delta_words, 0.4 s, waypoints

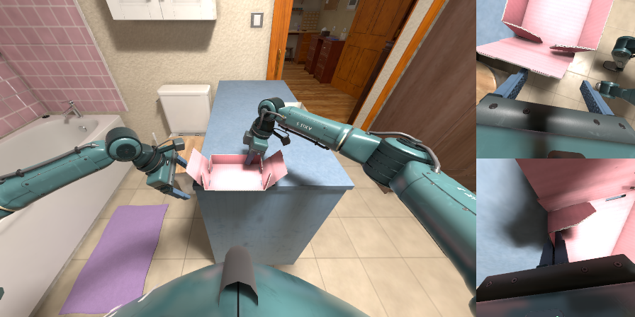R 36 409 446, -29 96 0, 0 0 -100, 1. L -163 399 339, 42 88 24, 10 22 -97, 96. Base. Head 0 42. Camera 1289, 0 67 74, 100 0 0

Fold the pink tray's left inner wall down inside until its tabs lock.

R down 10 near 1 tipaway 0 close 1 L right 19 up 1 away 1 tipleft 1 B500500500
